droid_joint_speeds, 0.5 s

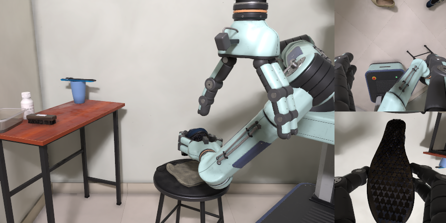R joints -29 100 -54 104 -39 77 39, 307 -460 571, -64 -77 0, 77 -64 2, 75, tips 0 -52 177, 15 48 178, -15 43 177. L joints -44 57 -24 62 -23 87 92, 639 -90 802, 0 0 -100, 0 -100 0, 152, tips 0 92 177, 15 -91 178, -15 -91 178. Torso joints 278. Camera 1125 185 956, -69 -68 -26, -70 71 1

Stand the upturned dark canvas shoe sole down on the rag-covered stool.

[0.04, 0.13, 0.07, -0.30, -0.01, 0.25, -0.08, 0.61, 0.000, 0.000, 0.000, 0.000, 0.000, 0.000, 0.000, 0.000, 0.000, 0.00, 0.00, 0.00, 0.00, 0.00, 0.00, 0.00, 0.00, 0.000, 0.000, 0.000, 0.000, 0.000, 0.000, 0.000, 0.000, 0.000, 0.000]
